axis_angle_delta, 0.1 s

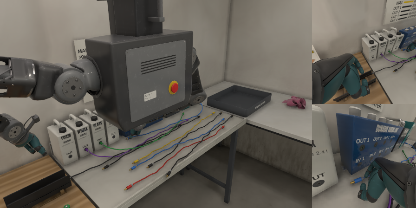R 460 -262 26, 33 21 -92, 54 -84 0, 11, tips 18 29 106, 17 65 108, 6 44 74, -10 40 66. L 300 286 256, -20 -41 -89, -98 10 17, 10, tips 17 -29 106, 18 -65 108, 7 -44 74, -10 -40 66. Base. Camera -588 479 789, 68 -62 -39, -69 -73 -3

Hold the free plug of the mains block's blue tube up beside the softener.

right position: 0.5 0.2 -0.1; rotation: 0.19 0.01 -0.98 0.1; gripper: 1.2; thumb: -0.1 -0.3 0.0; index: -0.1 0.2 0.0; middle: 0.0 0.0 0.0; ring: 0.0 0.0 0.0
left position: 0.0 0.0 0.0; gripper: 1.0; thumb: 0.0 0.0 0.0; middle: 0.0 0.0 0.0; ring: 0.0 0.0 0.0
base: 0.0 0.0 0.0
